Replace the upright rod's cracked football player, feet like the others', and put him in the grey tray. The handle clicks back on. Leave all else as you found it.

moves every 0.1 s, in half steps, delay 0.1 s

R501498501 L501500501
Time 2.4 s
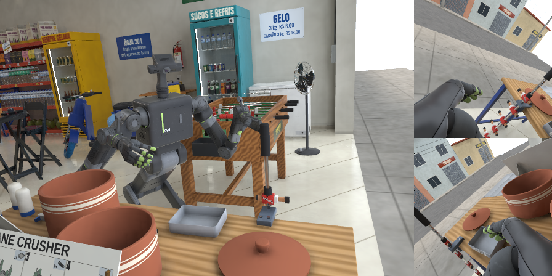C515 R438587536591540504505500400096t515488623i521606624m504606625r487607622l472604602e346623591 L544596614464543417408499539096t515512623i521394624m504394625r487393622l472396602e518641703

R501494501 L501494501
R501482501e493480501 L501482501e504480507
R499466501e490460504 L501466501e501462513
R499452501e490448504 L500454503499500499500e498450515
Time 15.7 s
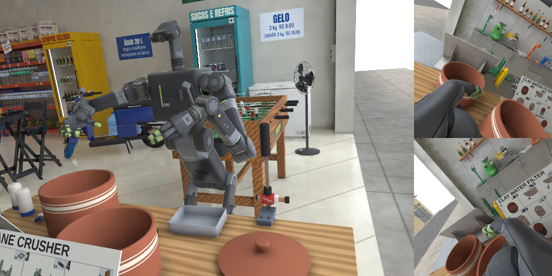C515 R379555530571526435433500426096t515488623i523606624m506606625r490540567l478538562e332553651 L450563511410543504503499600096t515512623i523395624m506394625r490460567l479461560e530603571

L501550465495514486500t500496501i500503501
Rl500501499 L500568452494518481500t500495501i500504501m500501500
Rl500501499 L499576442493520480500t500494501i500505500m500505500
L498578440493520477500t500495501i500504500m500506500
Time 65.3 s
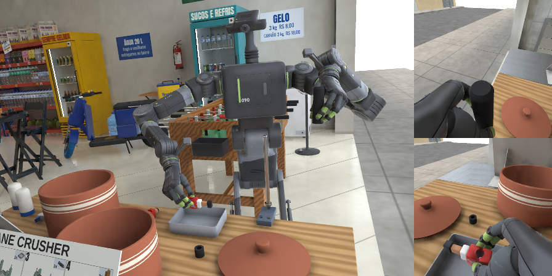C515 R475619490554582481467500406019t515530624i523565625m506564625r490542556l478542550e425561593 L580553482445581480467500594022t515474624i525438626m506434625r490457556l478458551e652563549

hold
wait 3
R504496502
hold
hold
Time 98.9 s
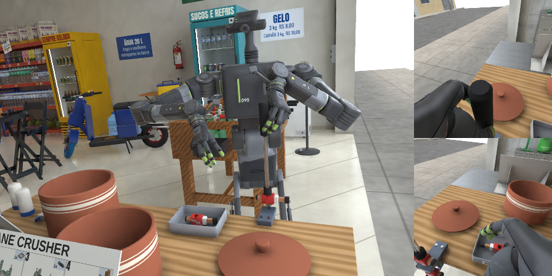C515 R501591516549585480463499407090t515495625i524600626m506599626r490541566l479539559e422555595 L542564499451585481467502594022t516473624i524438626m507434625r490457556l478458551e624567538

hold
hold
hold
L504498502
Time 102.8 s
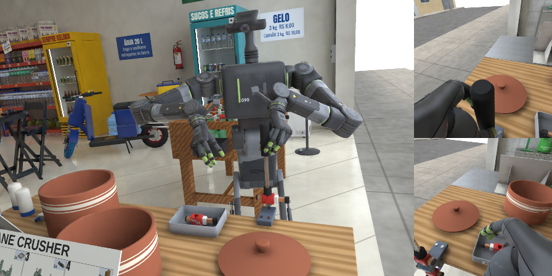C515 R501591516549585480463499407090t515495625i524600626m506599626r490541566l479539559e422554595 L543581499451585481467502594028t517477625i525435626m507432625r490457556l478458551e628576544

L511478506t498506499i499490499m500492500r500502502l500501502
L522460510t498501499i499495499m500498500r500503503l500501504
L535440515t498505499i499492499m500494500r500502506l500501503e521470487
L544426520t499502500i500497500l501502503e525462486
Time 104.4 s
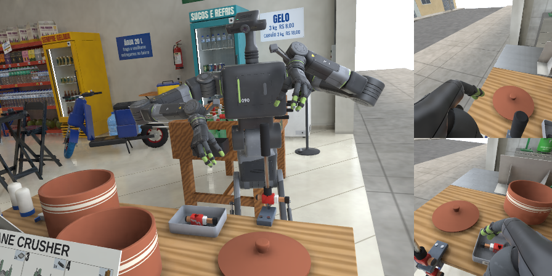C515 R501591516549585480463499407090t515495625i524600626m506599626r490541566l479539559e422555595 L562547507451585481467502594096t515512623i523397625m507394625r490460566l479461560e645547540

hold
L499498501
hold
hold
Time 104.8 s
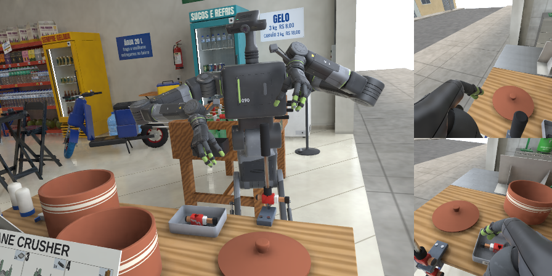C515 R501591516549585480463499407090t515495625i524600626m506599626r490541566l479539559e422555595 L562547507451585481467502594096t515512623i524395624m507394625r490460566l479461560e645547540

hold
hold
hold
hold
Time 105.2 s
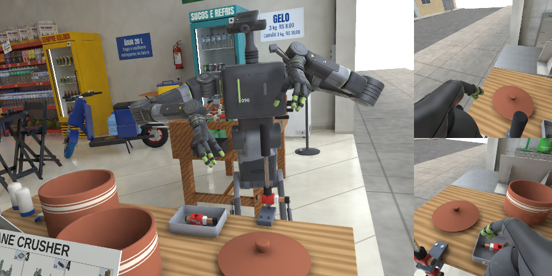C515 R501591516549585480463499407090t515495625i524600626m506599626r490541566l479539559e422555595 L562547507451585481467502594096t515512623i524395624m507394625r490460566l479461560e645547540

hold
hold
hold
hold
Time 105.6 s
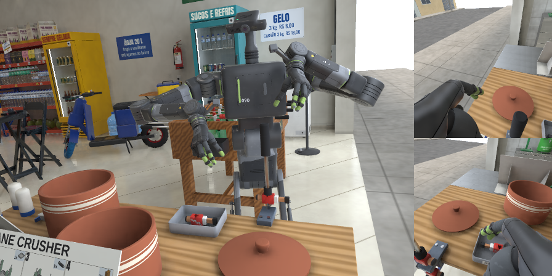C515 R501591516549585480463499407090t515495625i524600626m506599626r490541566l479539559e422555595 L562547507451585481467502594096t515512623i524395624m507394625r490460566l479461560e645547540

done
